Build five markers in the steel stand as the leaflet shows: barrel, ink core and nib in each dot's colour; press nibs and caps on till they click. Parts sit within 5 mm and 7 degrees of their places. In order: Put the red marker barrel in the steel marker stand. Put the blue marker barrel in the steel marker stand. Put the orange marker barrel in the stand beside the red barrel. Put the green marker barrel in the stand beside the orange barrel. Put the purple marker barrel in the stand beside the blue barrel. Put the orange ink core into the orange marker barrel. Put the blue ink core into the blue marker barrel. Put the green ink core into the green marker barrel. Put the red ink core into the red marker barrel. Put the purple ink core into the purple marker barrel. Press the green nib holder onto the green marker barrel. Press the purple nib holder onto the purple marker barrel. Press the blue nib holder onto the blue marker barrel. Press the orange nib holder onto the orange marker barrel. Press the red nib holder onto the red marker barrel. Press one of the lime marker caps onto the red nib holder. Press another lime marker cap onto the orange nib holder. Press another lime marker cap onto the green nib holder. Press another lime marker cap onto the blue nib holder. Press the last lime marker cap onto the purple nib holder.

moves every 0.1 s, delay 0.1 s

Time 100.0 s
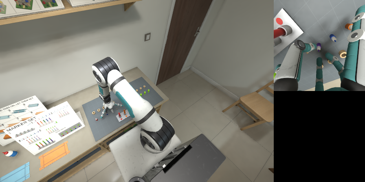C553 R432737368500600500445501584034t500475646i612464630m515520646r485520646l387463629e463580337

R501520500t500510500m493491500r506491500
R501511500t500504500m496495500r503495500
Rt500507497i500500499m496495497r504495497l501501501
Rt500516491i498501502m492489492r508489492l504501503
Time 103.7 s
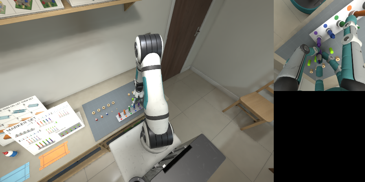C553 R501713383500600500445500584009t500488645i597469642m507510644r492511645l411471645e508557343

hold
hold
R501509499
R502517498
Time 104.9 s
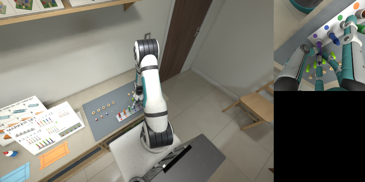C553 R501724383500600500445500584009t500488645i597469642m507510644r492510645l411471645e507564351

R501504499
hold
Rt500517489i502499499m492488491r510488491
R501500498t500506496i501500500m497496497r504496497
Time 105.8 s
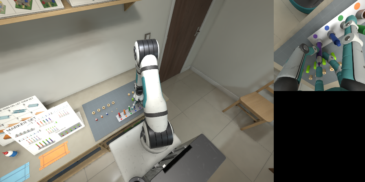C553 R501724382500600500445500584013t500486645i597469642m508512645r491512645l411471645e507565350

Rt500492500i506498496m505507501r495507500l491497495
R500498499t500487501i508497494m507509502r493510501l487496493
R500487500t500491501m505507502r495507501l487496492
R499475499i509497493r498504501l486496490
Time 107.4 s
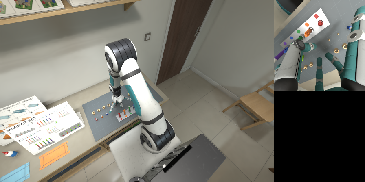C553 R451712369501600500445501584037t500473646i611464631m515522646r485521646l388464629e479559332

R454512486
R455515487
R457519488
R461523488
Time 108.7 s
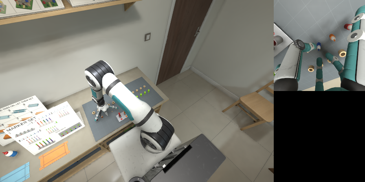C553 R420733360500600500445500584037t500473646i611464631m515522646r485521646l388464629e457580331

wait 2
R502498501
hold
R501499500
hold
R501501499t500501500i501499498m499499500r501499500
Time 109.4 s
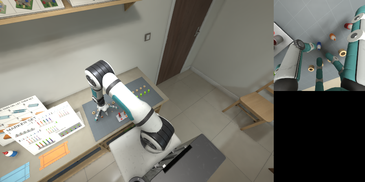C553 R420733360500600500445500584037t500473646i611464631m515522646r485521646l388464629e457579331

R501512499t500504500m497496500r503496500
R501524499t500508500m495493500r505494500
R502526499t500510500m494491500r506492500
R502521500t500511500m494491500r506491500
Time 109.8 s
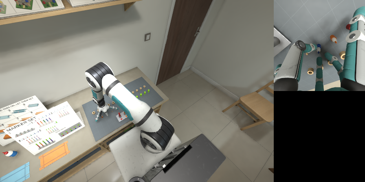C553 R420740360500600499445501584026t500479646i609464633m512517647r488517647l388464629e455586333

R502511500t500503499m498497499r502497499
Rt500511494i502500498m493491494r506491494l503501503
Rt500503499i504499496m498497499r502497499l500499500
R501499499t500512494i502499498m494491495r506491495l503501503
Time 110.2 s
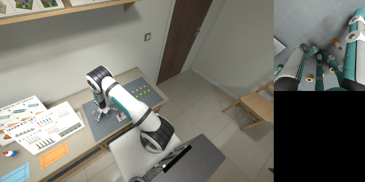C553 R421744360500600500445500584011t500486645i608465634m508511646r492511645l389464630e454589333

Rt500520487i500500499m489484489r511485489l506502505
Rt500524483i497501502m487481485r513482485
R501499500t500522485i496502503m488483486r513483487l506502505
Ri497501502r512484488l506502505
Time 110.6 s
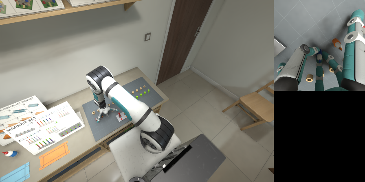C553 R420744360500600500445500584009t500487645i603466638m507510646r492510646l394465635e454589333

R501497500t500521486i499500500m488484487l506502504
R502486500l506502504
R506475502i502499498l506502504
R519469507l507502504
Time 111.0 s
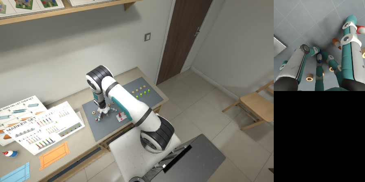C553 R421740360500600500445500584009t500487645i596469642m507510646r492510646l401468640e456584332

R534469513
R542470516t500520486r511484488
R544472516l503501502
R545473515l503501502
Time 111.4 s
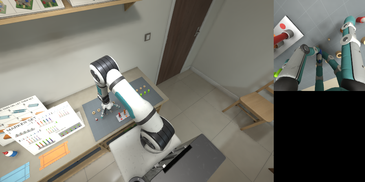C553 R435728366500600500445500584009t500487645i595469643m507510646r492510646l407470643e468571335

R545474515
R546476515r512484488l501500500
R547477514
R548479513
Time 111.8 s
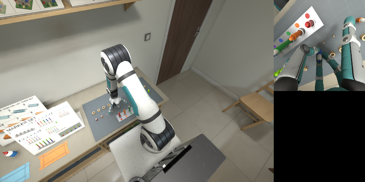C553 R451718371499600500445500584009t500487645i595469643m507510646r492510646l410470645e478563337

R549480512l501501500
R551484511
R551488508
R546497502
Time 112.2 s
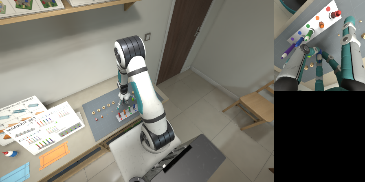C553 R475709377499600500445500584009t500487645i595469643m507510646r492510646l411471645e495554337

R537504498
R525509494
R514510493
R506506495
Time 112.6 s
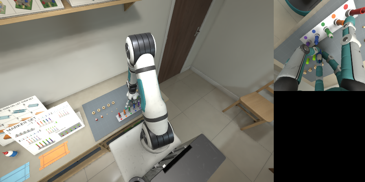C553 R488712376500600499445500584009t500487645i595469643m507510646r492510646l411471645e500555340

hold
hold
hold
hold
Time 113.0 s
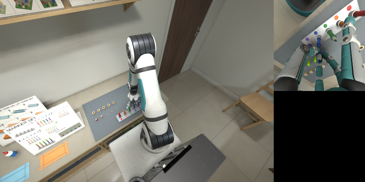C553 R489713375500600500445500584009t500487645i595469643m507510646r492510646l411471645e501555340

hold
R500500499
hold
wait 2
R502508499t500520487m489483487
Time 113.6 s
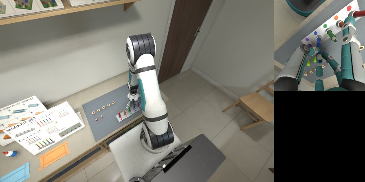C553 R489713375500600500445500584009t500487645i595469643m507510646r492510646l411471645e500555340

R503516499
R502516499
R501511500
R501510499
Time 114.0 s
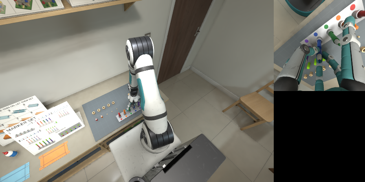C553 R490719375500600499445500584009t500487646i595469643m507510646r493510646l411471645e499560344

R501511499
R501512499r511485488
R501511498
R501510498
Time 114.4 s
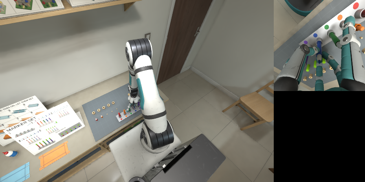C553 R490723376500600500445500584009t500487646i595469643m508509645r493510645l411471645e499563347

Rt500521486m488485488r512484488
Rt500522485m488485488r512484488
hold
R501502498t500517489i504499498m491488491r509487491
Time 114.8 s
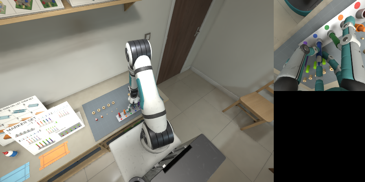C553 R490724375500600500445500584009t500487646i595469643m507509645r493510645l411471645e498564348

R501500498t500506497i501500499m497496497r503495497
R501497499t500499500i499500500m500499500r500500499
Rm500500499r500500499
Rt500499500i497501502m500501500r500501500
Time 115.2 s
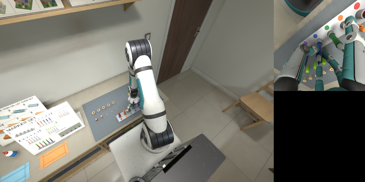C553 R490723375500600500445500584012t500485646i595469643m508510646r492511646l411471645e499563347

R501499499i499500501m500501500r500501500
Rt500497499i501500500m502503500r498503500l496499498
Rt500493499i509497494m505507500r495507500l489496494
R501497500t500489500i513496491m507510500r493509500l484495491
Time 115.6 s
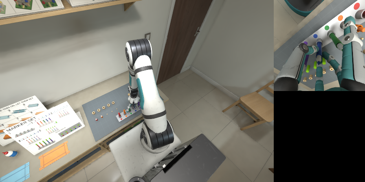C553 R490723375500600500445500584016t500483646i595469643m509512645r491513646l409471644e499563347

R501486500t500492501i509497494m505508501r494507501l485495490
R499473499i510497491m503505501l488496491
R489466495i508498493l492497493
R476466492i507498494
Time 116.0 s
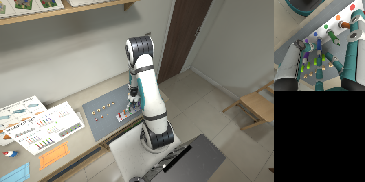C553 R489716375500600500445500584036t500474646i607465634m515521646r485521646l391465632e500559343

R462478489
R452491486i502499498l497499497
R447500485
R446504484
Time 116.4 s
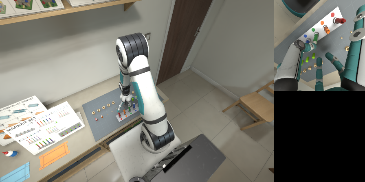C553 R468708369501600500446500584037t500473647i612463629m515521646r484521646l389464631e489553333

R447507484
R448509484
R449511485
R449513485
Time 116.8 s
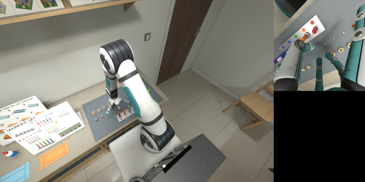C553 R445712363501600500446500584037t500473647i613463629m515521646r484521646l388464630e476558329

R449515485
R450516486
R452519486
R454522486
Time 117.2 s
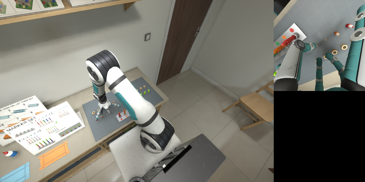C553 R423720357501600500445501584037t500473647i613463629m515521646r484521646l388464630e462568326

R461524488
R470524491
R483521495
R493516498
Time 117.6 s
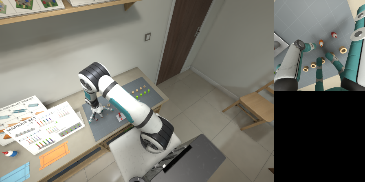C553 R410729353501600500445501584037t500473647i613463629m515521646r484521646l388464630e454577325

R499508499
hold
R501499500
hold
hold
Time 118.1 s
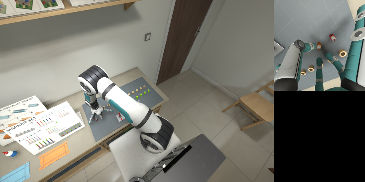C553 R409733353500600500445500584037t500473647i613463629m515521646r484521646l388464630e452582325

hold
hold
R502498500
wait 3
R501513500t500503500m498498500r502498500l499500499
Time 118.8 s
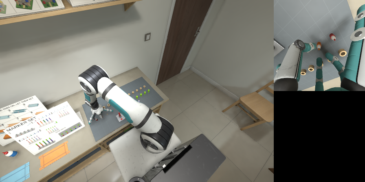C553 R409732353500600500445500584037t500473647i613463629m515521646r484521646l388464630e452581325

R501525500t500507500m496495500r504495500
R502527500t500510500m495492500r506492500
R501520500t500511500m494491500r507491500
R502511499t500502500m498497500r502497500
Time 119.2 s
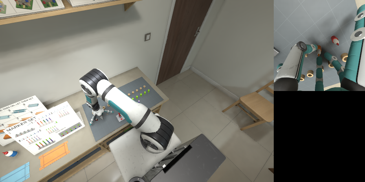C553 R409742353500600500445501584022t500482647i613463629m512516647r489516647l389464631e450590327

R501503499t500508496i498501502m495494497r504494497l499500499
Rt500516490i494502505m492489492r508489492l502500501
Rt500524485m487483487r513483487l504501504
Rt500523484i494502505m488483487r513483486l505502504
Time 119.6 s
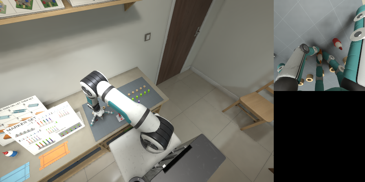C553 R409744353500600500445500584010t500487645i609464632m508511645r492511645l392465634e449591327

Ri494502505l505502504
Ri494502505l505502504
Ri494502504r512483487l506502504
R501497500i494502504l503501502
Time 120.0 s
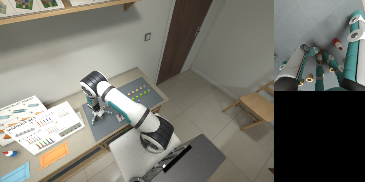C553 R409744353500600500445500584009t500488645i602467638m508510645r493511645l398467639e449591327

R502486501i494502504l502500501
R505474502i493502504l503501502
R518467505
R532466509i496502502
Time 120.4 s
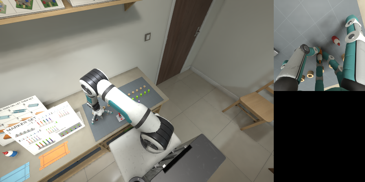C553 R410739353500600500445500584009t500488645i596469642m508510645r492511645l402468641e451586326

R540466512i496502502
R542467512
R544469512
R545471511
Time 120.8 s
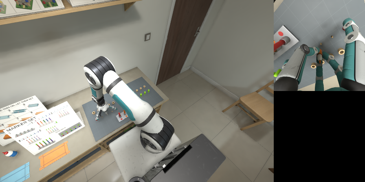C553 R425724358499600500445500584009t500488645i591471644m508510645r492511645l404469642e462571328

R546473510
R547475509
R549479507
R550484504
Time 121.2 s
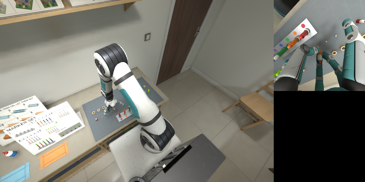C553 R447712363499600500445500584009t500488645i590471645m508510645r492511645l404469642e479556329

R545493499
R537503495
R524509493
R514510492
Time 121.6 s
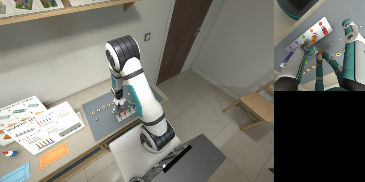C553 R464710362500600500445500584009t500488645i590471645m508510645r492511645l404469642e485553331

R506506495
hold
hold
hold
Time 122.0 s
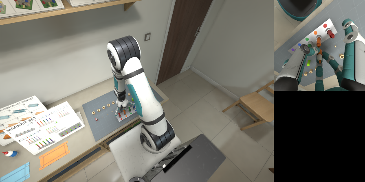C553 R466713360500600500445500584009t500488645i590471645m508510645r492511645l404469642e485554332

R503509499
R504518499
R503518499
R501512500
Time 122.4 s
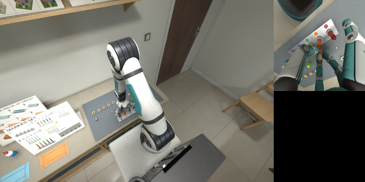C553 R467718360500600500445501584009t500488645i590471645m508510645r492511645l404469642e483558335

R501510499
R501511499
R502512499
R502512499
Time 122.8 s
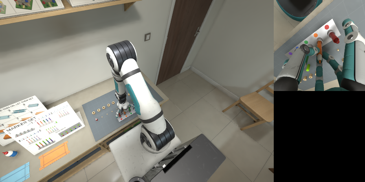C553 R466722360500600500445500584009t500488645i590471645m508510645r493511645l404469642e482562338

R502512498
hold
hold
hold
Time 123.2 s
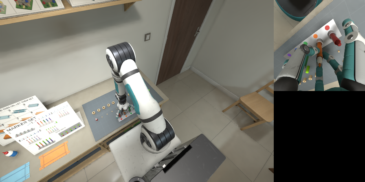C553 R466724360500600500445500584009t500489644i590471645m508510645r492510645l404469642e481563339

R502500500t500511493m493492494r506491494
R502497500t500501500m500499500r500499500
R501498499t500499500m500500499r500500499
R501498499m500500499r500500499
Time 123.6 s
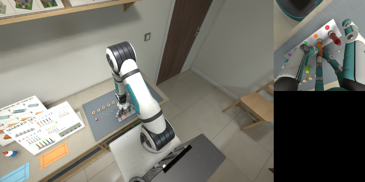C553 R467724360500600500445500584013t500487645i590471645m509511646r491512646l404469642e481563338

Rt500500499m500500499r500500499
Rt500500499m500501500r500501500
Rt500496499i501499499m503504500r497504500l499500499
R501497500t500489501i512496493m506509501r494509501l491497494
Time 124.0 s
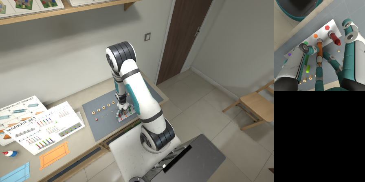C553 R467724360500600500445500584016t500485644i590471645m510513645r490513645l404469642e481562338

R501486500t500489502i513496492l487496491
R499473499i513496492l488496490
R491465497i511496492l492497493
R478465495i509497493l493498494
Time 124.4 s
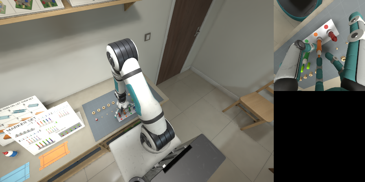C553 R465714360500600500445500584036t500474646i606466635m516521646r485521646l393465634e484555332

R463477491i507498494l494498494
R451492489l497499497
R446503488
R446507488
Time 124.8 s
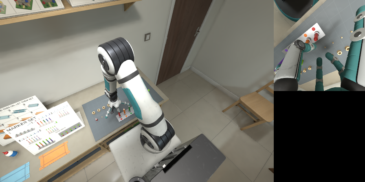C553 R445709356501600500445500584036t500474646i612464630m516521646r485521646l388464629e476554325

R448510488
R449512488
R449515488
R450517489
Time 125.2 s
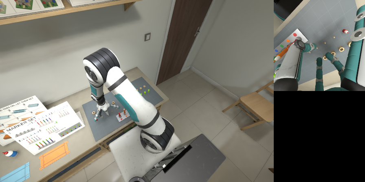C553 R425713351501600500445501584036t500474646i612464630m516521646r485521646l387464629e466560322

R451521489
R454524489
R462526491
R472526494
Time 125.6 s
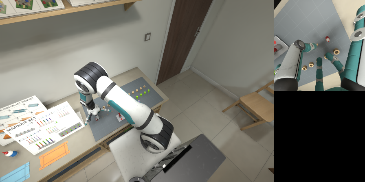C553 R403725346501600500445501584036t500474646i612464630m516521646r485521646l387464629e451577319

R484522496
R493516498
R499508499
hold
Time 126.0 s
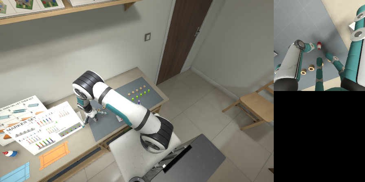C553 R398733345501600500445501584036t500474646i612464630m516521646r485521646l387464629e447584319

R501499500
hold
R501501500t500501500m499500500r501499500
R501512501t500505500m497497500r503496500
R500523501t500508500m495494500r505493500
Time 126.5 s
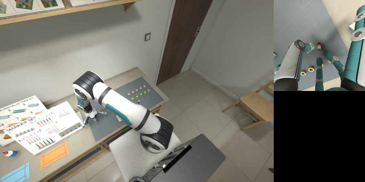C553 R398734345500600500445500584035t500475646i612464630m515521646r485521646l387464629e447586320

R501526500t500510500m494492500r506492500
R501520500t500510500m493491500r506491500
R502511499t500503498m498497498r502497498
Rt500511493i496501503m494492494r506491494l504501504
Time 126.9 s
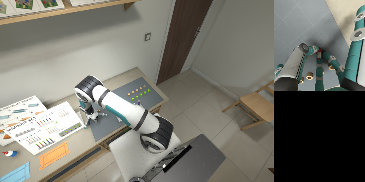C553 R398744345501600499445501584014t500485647i612464630m509512647r491512647l387464629e445594321

Rt500518488i494502505m492488491r509487490l506502505
Rt500522486i494502505m489485489r512484488l506502505
Rt500522486i494502505m490485489r512484488l506502505
Rt500522485i494502505l506502505
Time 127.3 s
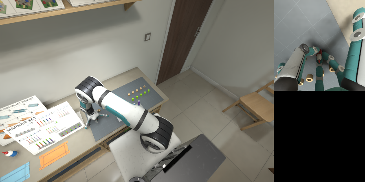C553 R398744345500600500445500584009t500487645i607466634m507510644r493510645l393465634e444594321

Ri494502504l506502505
Ri494502504m489485488r511484487l506502504
R501497501i493502504
R502486501i493502504
